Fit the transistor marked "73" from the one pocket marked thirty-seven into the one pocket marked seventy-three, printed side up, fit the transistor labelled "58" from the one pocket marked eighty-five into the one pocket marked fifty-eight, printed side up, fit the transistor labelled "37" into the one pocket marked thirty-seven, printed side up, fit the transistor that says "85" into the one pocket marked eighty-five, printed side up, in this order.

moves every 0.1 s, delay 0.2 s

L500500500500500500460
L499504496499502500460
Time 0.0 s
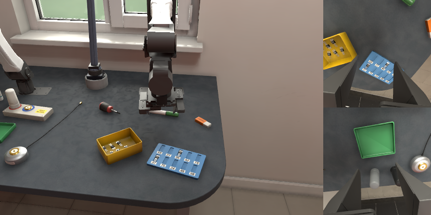C533 R353615419501600501600499501075 L501615420499600501600501501075

L497511489498505500460
L495521480496510501467
L491532472494516501500
L489540465492521502500
L489543460489524503500
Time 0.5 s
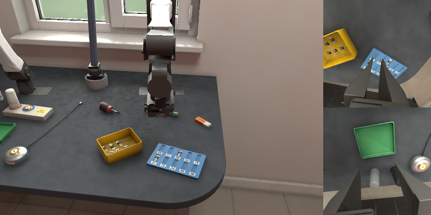C533 R353615419501600501600499501075 L499621413499600493599501489018

L491540461489523504500
L493535466490519503500
L494527472492514503500
L495519478495509502500
L495514485497506501500
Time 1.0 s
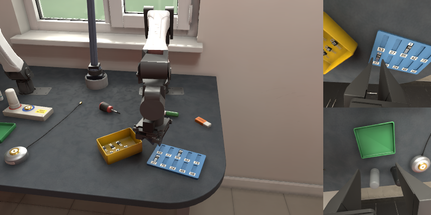C533 R353615419501600501600499501075 L497633398492597479593501464018

L497511491
hold
hold
L497502495
hold
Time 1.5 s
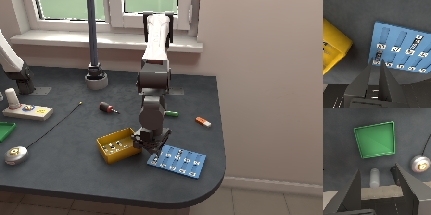C533 R353615419501600501600499501075 L496637395490597478592500460018

hold
L500503498500500501500
L504506500500499500500
L505508499500499500500
L504511498499499500500
L504511501
L503512505501499500500
L502510507502500500500
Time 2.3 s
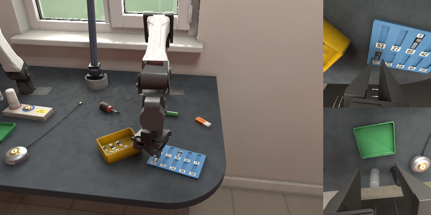C533 R353615419501600501600499501075 L497639394490597476592500461018

L502506505
hold
hold
L501503503501500500497
L500501501
L501501500500500500497
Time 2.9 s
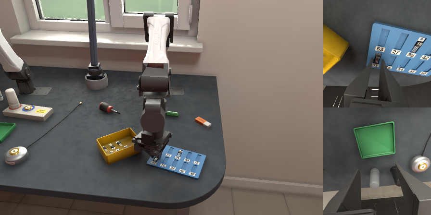C533 R353615419501600501600499501075 L497639395490597476592500461016

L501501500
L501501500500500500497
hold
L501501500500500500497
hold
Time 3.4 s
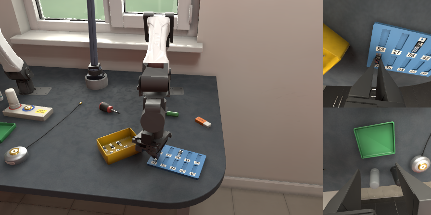C533 R353615419501600501600499501075 L497639395490597476592500461010

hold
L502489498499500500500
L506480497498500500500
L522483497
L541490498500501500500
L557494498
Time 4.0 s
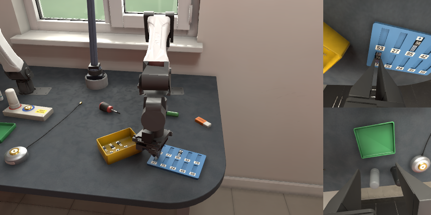C533 R353615419501600501600499501075 L499637395490597477592500461009

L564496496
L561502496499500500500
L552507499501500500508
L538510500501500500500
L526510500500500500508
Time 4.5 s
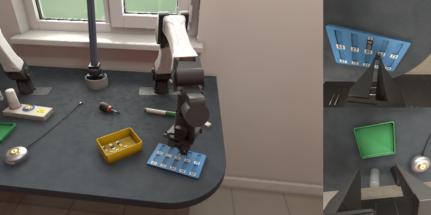C533 R353615419501600501600499501075 L523635394491596475592498461009

L515510501501500501500
L507511502
L502511503502501501500
hold
hold
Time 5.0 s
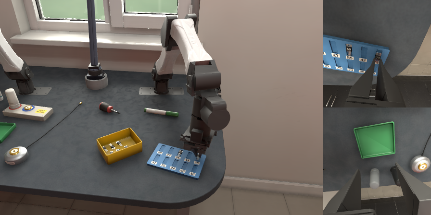C533 R353615419501600501600499501075 L530638394491596475592499461009

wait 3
L500509503502502501500
L499510504503503500500
L499512504503503500500
L500512505504502501500
hold
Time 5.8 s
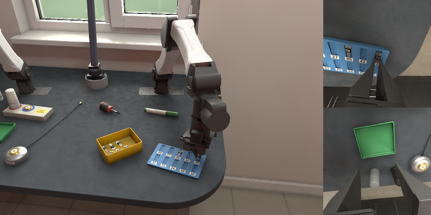C533 R353615419501600501600499501075 L530639395491597476591499459009

hold
L499508503
hold
L499507503502500500510
L499503502501500500509
L501498500499500500500
L500498500
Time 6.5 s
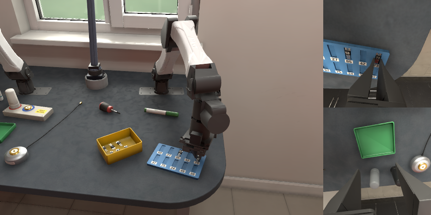C533 R353615419501600501600499501075 L530639395490597477591499459019

L499498500
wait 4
L500489498498500499500
L497482498498499499500
L485481505
L471484511499498499500
L464490514
L465497513
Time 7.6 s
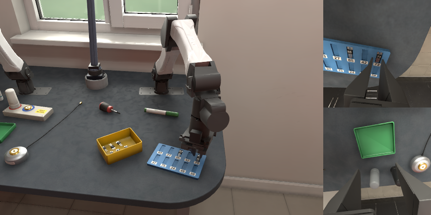C533 R353615419501600501600499501075 L527637396491597477591499459018

L475502510
L484504507
L491504504499499500500
L495502502
hold
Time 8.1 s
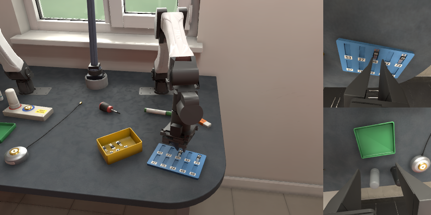C533 R353615419501600501600499501075 L516637400491597477592499460018

hold
hold
L499500499499502499500
L499503498499503499500
L500505500
L500505502500502499500
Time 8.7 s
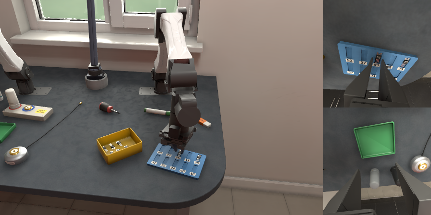C533 R353615419501600501600499501075 L515639401491597477592499460018

hold
hold
L500502502501501500497
L499501501500500500500
L499501500500500500497
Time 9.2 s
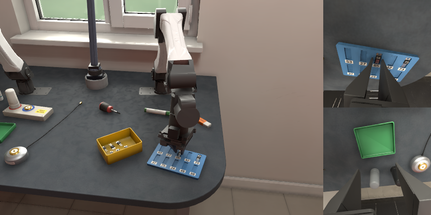C533 R353615419501600501600499501075 L515640400491597477591499458016

hold
L500501500500500500497
hold
L499501500500500500497
hold
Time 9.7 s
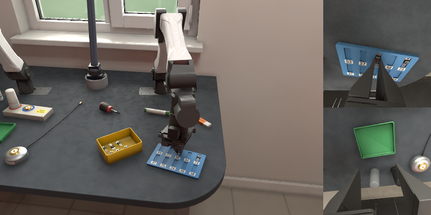C533 R353615419501600501600499501075 L515640400491597477591499459009

hold
L502491498499500500500
L505482494498499500500
L509483486499500500500
L514489477500500501500
L519498470
L521504469502499501500
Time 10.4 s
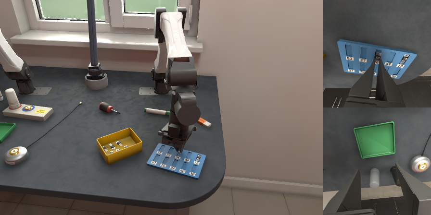C533 R353615419501600501600499501075 L517635398491597476591498459009

L519507473502499501500
L515508477
L511508484
L509508488
L506507492
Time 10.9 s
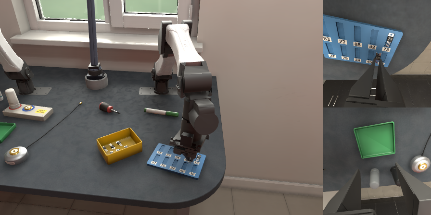C533 R353615419501600501600499501075 L524636386491597476592499460009

L504507494500500500500
L503506496
hold
hold
hold
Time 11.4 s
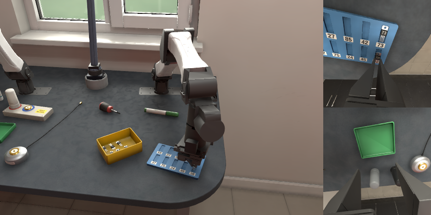C533 R353615419501600501600499501075 L526637383491597476592499460009

L501507501501501500500
L500509503503502500500
L500511505
L500513505504501501500
L500514505
L499514504504501501500
L500512504
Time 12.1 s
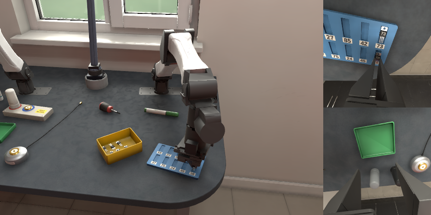C533 R353615419501600501600499501075 L526638384491597477591499459009

hold
hold
L500502501501500500509
L500497499499500500500
L502496499
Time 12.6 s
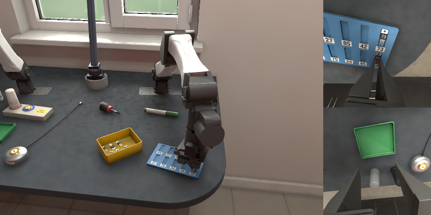C533 R353615419501600501600499501075 L526639384490597478591500459009

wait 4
L498487498498499500497
L493479498497498500500
L481478503497493500500
L465480509497489500500
L448483515496486501500
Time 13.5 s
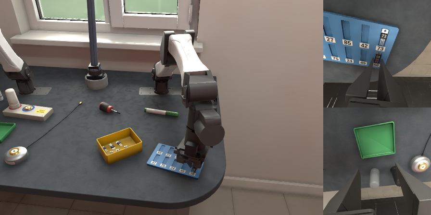C533 R353615419501600501600499501075 L524637384490597478592500460015

L438486517495484502500
L434488518495482502500
L434489518495481502500
L435489518495481501500
L435488518495481501500
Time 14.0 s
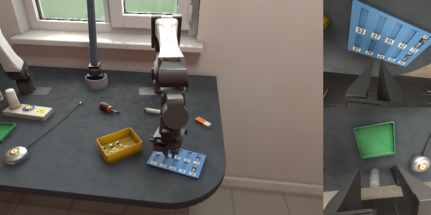C533 R353615419501600501600499501075 L499632391494596471599501484015

L435487519495481501500
L437487519496482501500
L443490516497484500500
L450495512497486500500
L463497509498490500500
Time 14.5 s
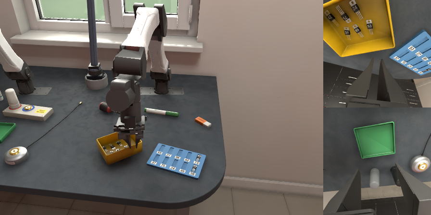C533 R353615419501600501600499501075 L474629397501594466600502508015

L474499505498494500500
L484502504
L491504503
L496505502500499499500
hold
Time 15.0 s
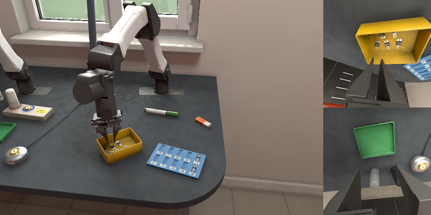C533 R353615419501600501600499501075 L461629401505593464598502519015

hold
L502511502502500500500
L505518502
L504525502
L503528501502500500500
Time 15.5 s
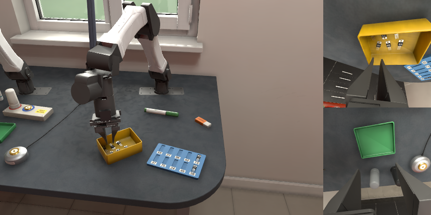C533 R353615419501600501600499501075 L461631401505593464598502519015

L501525500
L499521500
L499516501
L499513501
hold
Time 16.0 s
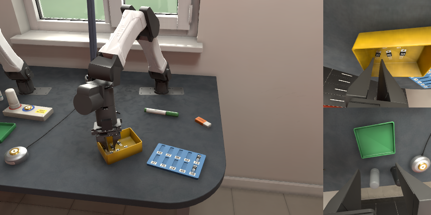C533 R353615419501600501600499501075 L461638400505593465598502519015

hold
hold
L501507502501501500500
L501507502500502499500
L500507502
L501506502
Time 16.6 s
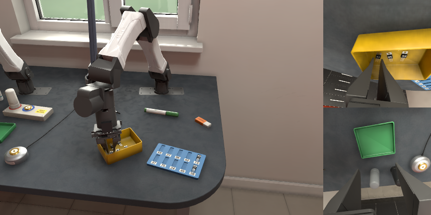C533 R353615419501600501600499501075 L461639400505593465598502518015

hold
hold
hold
L500502500500501500497
L499501500500500500500
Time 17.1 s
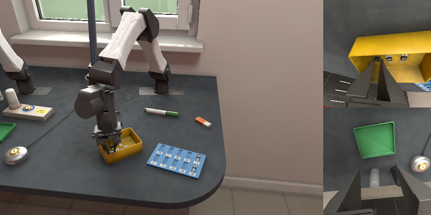C533 R353615419501600501600499501075 L461640401505593465598502518015

L498501501500500500497
hold
L500501500500500500497
hold
hold
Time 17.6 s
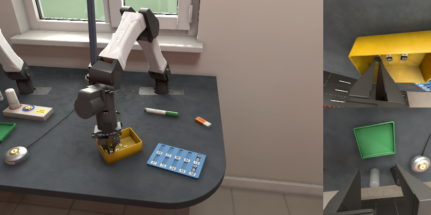C533 R353615419501600501600499501075 L461640401505593464598502518009

hold
L501488497499501501500
L504474495498504501500
L508455496497510501500
L517443497497516500500
L535453494497521500500
L553474490497524500500
L566496489497525499500
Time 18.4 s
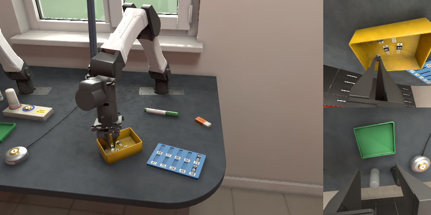C533 R353615419501600501600499501075 L466627400499593464600502502009

L569510491498525499500
L562523495500524499500
L551529496501521499500
L535529497501515499500
L521529499501509500500
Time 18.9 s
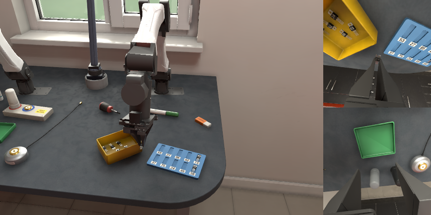C533 R353615419501600501600499501075 L492630396488593464595500468009

L509524502
L504519503
hold
hold
hold
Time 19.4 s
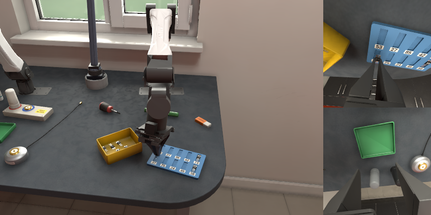C533 R353615419501600501600499501075 L498637395486593465592499461009

L499507501501503500500
L498508501502504501500
L498509501
L498509502
L499508501502502500500
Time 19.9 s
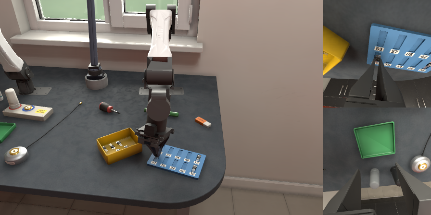C533 R353615419501600501600499501075 L497638396484593466591500459009

L499509502
hold
L499507501
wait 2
L499501500500500500509
L500496499499500500500
